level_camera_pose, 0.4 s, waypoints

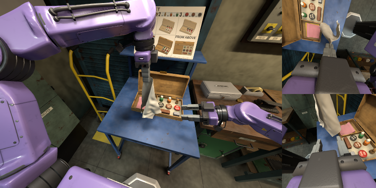R 212 383 271, -86 39 31, 34 0 94, 50. L 23 234 341, 10 99 -3, -26 0 -97, 2. Base. Camera 1412, 0 69 72, 100 0 0
R553596318414539531534500594050 L506559335510599497474500403002 B500500500

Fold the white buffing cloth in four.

hold
